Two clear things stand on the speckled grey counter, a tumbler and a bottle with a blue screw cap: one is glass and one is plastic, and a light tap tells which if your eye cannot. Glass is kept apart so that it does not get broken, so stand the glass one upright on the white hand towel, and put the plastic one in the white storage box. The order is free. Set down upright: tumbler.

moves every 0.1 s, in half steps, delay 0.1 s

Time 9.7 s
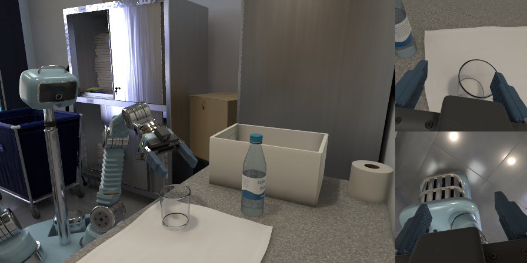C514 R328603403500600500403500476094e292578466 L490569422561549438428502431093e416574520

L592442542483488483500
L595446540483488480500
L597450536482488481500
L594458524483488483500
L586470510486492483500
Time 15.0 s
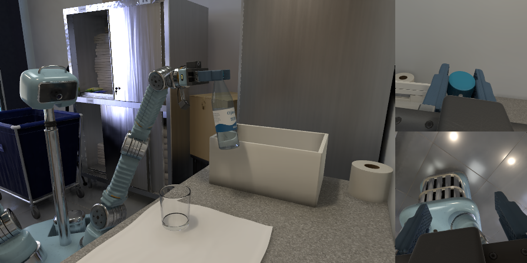C514 R328603403500600500403500476094e292578466 L518507451583490445445501416035e438580512

L520454579489486488500
L545474583491482491500
L563490585494478495500
L571510572496478498494
L567530553500480503500
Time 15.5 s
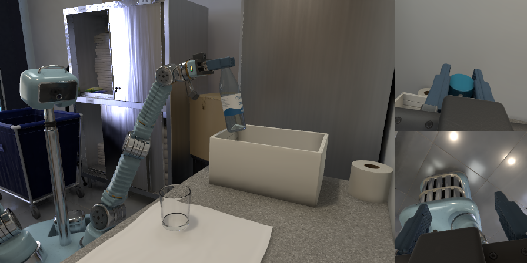C514 R328603403500600500403500476094e292578466 L528500471589480459458499409032e439580512

L553552533505482511500
L535570514508486519500
L516590506510488525500e445478520
L505606504511488529500
L496614505511490529500
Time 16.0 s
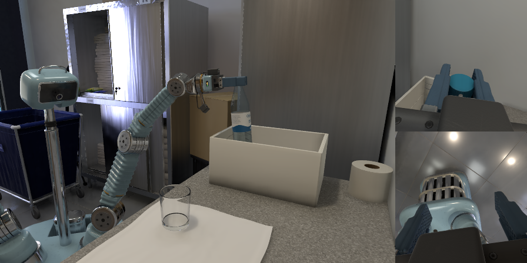C514 R328603403500600500403500476094e292578466 L539518477596495471471499404032e434578518

L494610509508494524500
L492600513506496518500
L494586512504498512500
L496562508503500508500
L496540505502500506500
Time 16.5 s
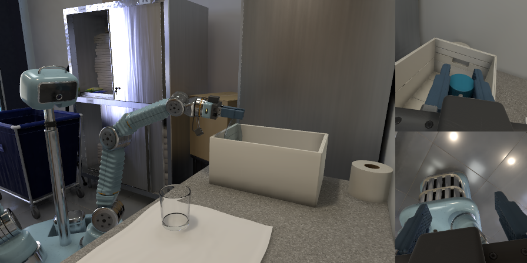C514 R328603403500600500403500476094e292578466 L538545479596513476476500403032e417574520

L497518502
hold
hold
hold
L492502503
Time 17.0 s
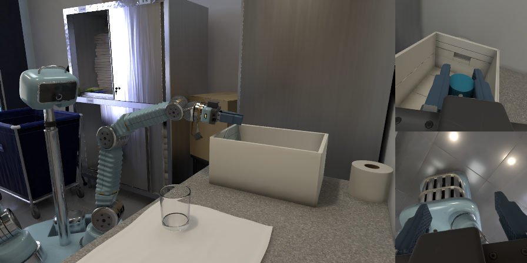C514 R328603403500600500403500476094e292578466 L538548479596513476476500403032e414574520

L484500504500500503522
L486498505
hold
L497496502
L492496503500500500540
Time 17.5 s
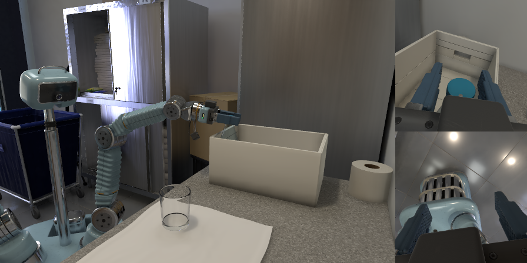C514 R328603403500600500403500476094e292578466 L536548480596514476476500403054e412574521

L470488509
L443480516
L420484523
L413494523
L418502522
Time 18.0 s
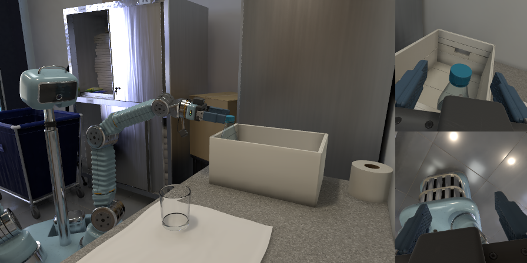C514 R328603403500600500403500476094e292578466 L523546483596514476476500403094e402573523

L428504520
L459504515
hold
hold
hold
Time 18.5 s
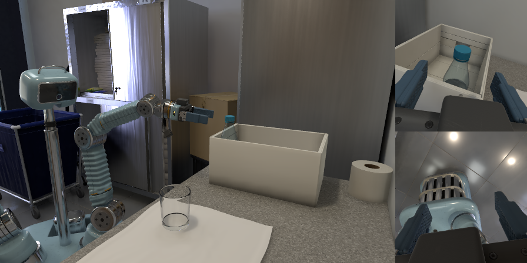C514 R328603403500600500403500476094e292578465 L511547486596514476476500403094e389575527

L498496501
hold
hold
hold
hold
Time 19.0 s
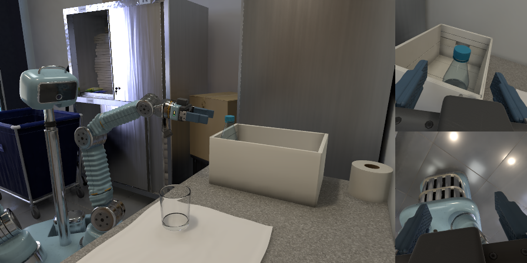C514 R328603403500600500403500476094e292578466 L511547486596514476476500403094e389575527

hold
hold
hold
hold
hold
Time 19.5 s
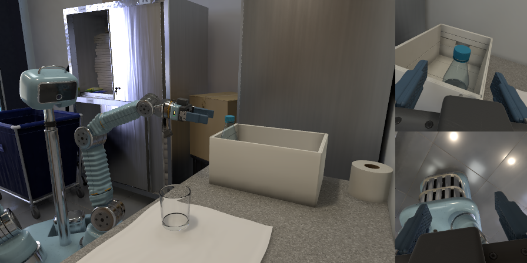C514 R328603403500600500403500476094e292578466 L511547486596514476476500403094e389575527

done
